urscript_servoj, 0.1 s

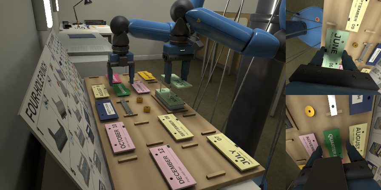R joints -9 6 92 0 -98 -80, 470 -151 68, 0 0 -100, 100 0 0, 79. L joints -38 -7 118 0 -111 -52, 315 32 129, 0 1 -100, 100 -1 0, 55. Torso joints 710. Base. Camera 667 635 372, -32 -85 -41, -94 34 3
servoj([-0.1620, 0.1081, 1.6073, 0.0052, -1.7189, -1.4038]) # right
rq_move(41) # right
servoj([-0.6662, -0.1309, 2.0639, -0.0064, -1.9395, -0.9122]) # left
rq_move(106) # left
set_torso([0.710])
set_base([0.000, 0.000, 0.0000])

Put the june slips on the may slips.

servoj([-0.7123, -0.0861, 2.0120, 0.0006, -1.9284, -0.8631]) # left
rq_move(122) # left
set_base([0.000, 0.000, 0.0002])
